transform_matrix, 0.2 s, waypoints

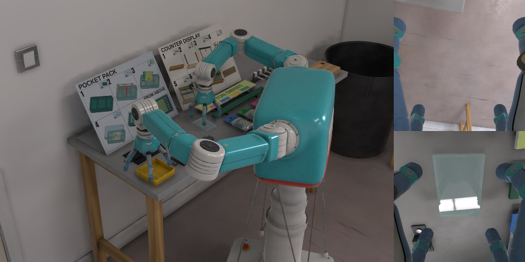R 408 -155 849, 0 -1 -100, -97 -23 0, 98, tips 0 -56 123, 55 0 123, 0 55 123, -55 0 123. L 446 387 960, 1 -1 -100, -87 -50 -1, 126, tips 0 72 123, 72 0 123, 0 -73 123, -73 0 123. Base. Camera -128 1677 2000, 25 -80 -54, -95 -30 0
right matrix: 0.235 -0.972 0.002 0.408 -0.972 -0.235 -0.013 -0.155 0.013 0.001 -1.000 0.849; gripper: 0.098; thumb: 0.000 -0.056 0.123; index: 0.055 0.000 0.123; middle: 0.000 0.055 0.123; ring: -0.055 0.000 0.123
left matrix: 0.501 -0.865 0.011 0.446 -0.865 -0.501 -0.008 0.387 0.012 -0.005 -1.000 0.960; gripper: 0.126; thumb: 0.000 0.072 0.123; index: 0.072 0.000 0.123; middle: 0.000 -0.073 0.123; ring: -0.073 0.000 0.123
base: 0.000 0.000 0.000

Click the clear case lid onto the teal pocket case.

right matrix: 0.233 -0.973 0.004 0.409 -0.972 -0.233 -0.013 -0.155 0.014 -0.001 -1.000 0.845; ring: -0.056 0.000 0.123
left matrix: 0.501 -0.865 0.011 0.446 -0.865 -0.501 -0.008 0.387 0.012 -0.005 -1.000 0.959
